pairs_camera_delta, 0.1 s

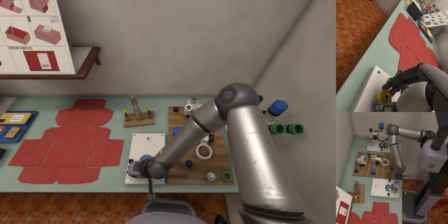R -124 265 594, 1 59 81, -96 -21 16, 18, tips 13 22 105, 20 53 106, 5 54 106, -8 34 56. Base. Camera 684, 0 -59 -81

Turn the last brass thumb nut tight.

position x=+0 y=+0 z=+1 rotation rx=+0.0 ry=-2.1 rz=-2.0 grip=-16 thumb thumb_x=+1 thumb_y=+11 thumb_z=-3 index index_x=-1 index_y=-5 index_z=-2 middle middle_x=+0 middle_y=-5 middle_z=-3 ring ring_x=+0 ring_y=+0 ring_z=-2
